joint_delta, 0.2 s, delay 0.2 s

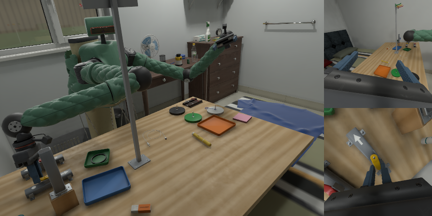R joints 96 15 93 110 -75 -85 15, 391 -886 47, 26 -16 -95, 58 -76 29, 17. L joints 63 23 -25 86 112 -69 118, 891 66 369, 6 -100 -7, -92 -2 -39, 110. Torso joints 505. Base. Camera 1073 -1185 555, -40 81 -42, 91 41 -8

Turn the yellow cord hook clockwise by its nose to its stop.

R526493512520486522753497 B500500500
